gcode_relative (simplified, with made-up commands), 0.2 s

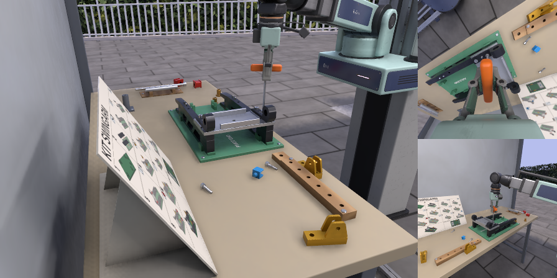R 562 182 1017, 2 -1 -100, 45 89 0, 16. Base. Camera 1010 989 1237, -28 -86 -43, -95 32 -3

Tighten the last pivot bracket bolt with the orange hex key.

G91 G1 X1.6 Y1.1 Z-0.3 A-0.2 B0.1 C-22.6 S0.0
